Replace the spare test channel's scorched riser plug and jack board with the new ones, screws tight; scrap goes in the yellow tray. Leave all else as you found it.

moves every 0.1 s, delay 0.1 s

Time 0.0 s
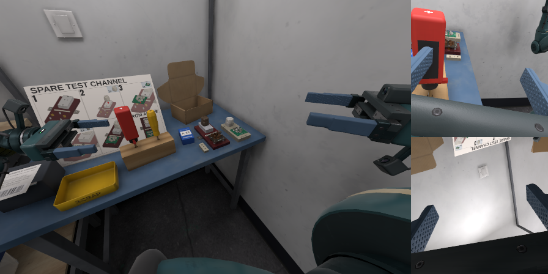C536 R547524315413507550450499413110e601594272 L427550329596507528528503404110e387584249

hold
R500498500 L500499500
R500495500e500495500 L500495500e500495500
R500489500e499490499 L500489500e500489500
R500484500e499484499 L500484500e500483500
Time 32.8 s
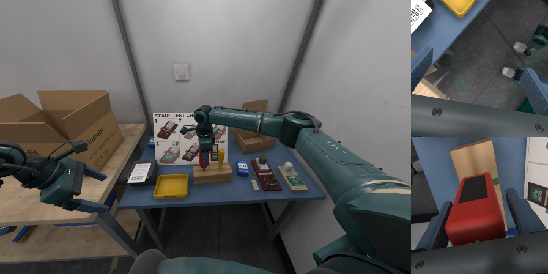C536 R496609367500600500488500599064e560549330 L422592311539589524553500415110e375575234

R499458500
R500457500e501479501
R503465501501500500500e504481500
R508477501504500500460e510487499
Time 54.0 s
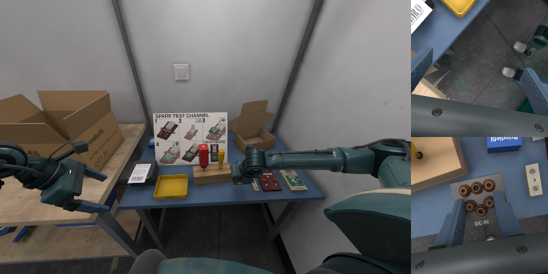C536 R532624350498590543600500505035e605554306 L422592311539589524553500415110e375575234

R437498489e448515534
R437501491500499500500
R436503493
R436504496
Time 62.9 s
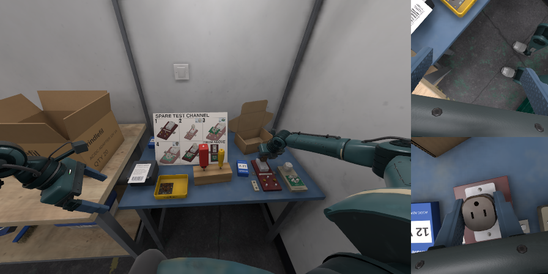C536 R576631391498590544600500504035e606553304 L422592311539589524553500415110e375575234

R473481481
R461482473
R454486467
R452490464
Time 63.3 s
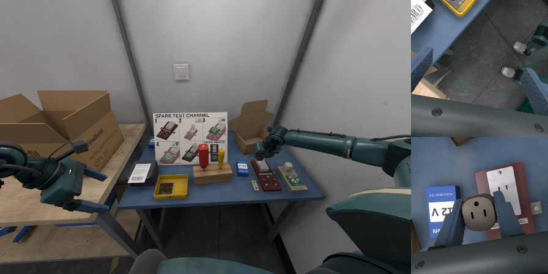C536 R565623384498589545600500504035e609550302 L422592311539589524553500415110e375575234

R450492464
R448493465e487503514
R446495467
R445497469
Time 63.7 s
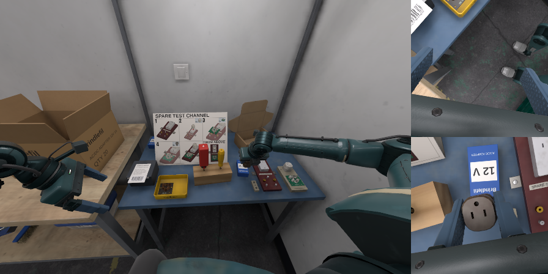C536 R543619368498589545600500504035e606551305 L422592311539589524553500415110e374575234

R444499472
R443499476
R441501480e452514528
R439502484
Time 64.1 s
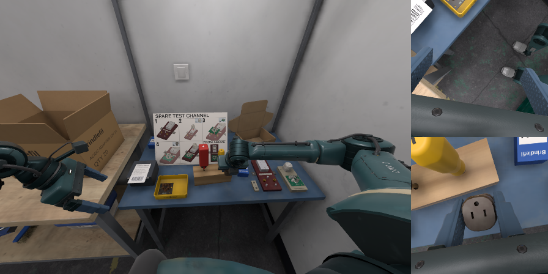C536 R519618356498590545600500504035e592558316 L422592311539589524553500415110e375575234

R439503489
R438505492
R438506496e438512511
R439507500e439507507
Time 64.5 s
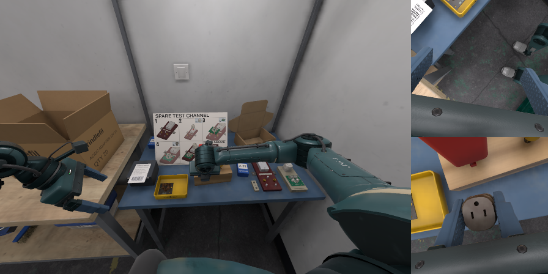C536 R492620350498590544600500504035e568564325 L422592311539589524553500415110e375575234

R443509504e443505502
R450510506
R467511507
R484512507
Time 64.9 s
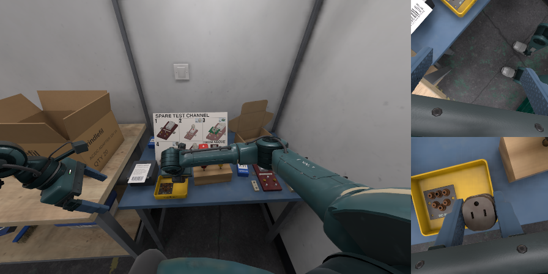C536 R467623351498590544600500504035e543567326 L422592311539589524553500415110e375575234

R495508505
hold
hold
hold
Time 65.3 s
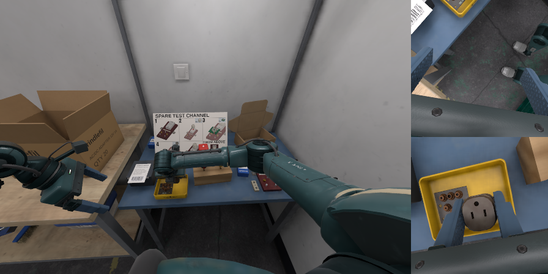C536 R463626353498590544600500504035e538568325 L422592311539589524553500415110e375575234

R501512505
R500524509500500499500
R500529507
R500527503
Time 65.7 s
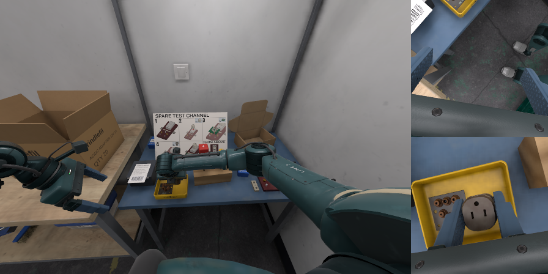C536 R463633356499590544600499504035e537570324 L422592311539589524553500415110e375575234

R500521500
R500513500
R500507500
R500502500
